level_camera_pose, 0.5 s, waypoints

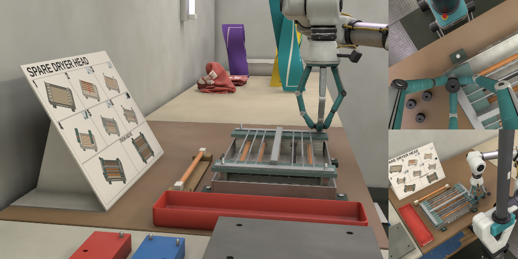R 302 257 1232, 0 100 0, -94 0 -35, 21, tips 0 -18 199, 14 8 199, -15 9 199. Camera 325, 0 21 98, 100 0 0
R575564558500600500406500465021t500500500i500500500m500500500

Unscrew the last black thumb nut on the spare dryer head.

R576564558500600500437500422007t500512496i485485493m514490495
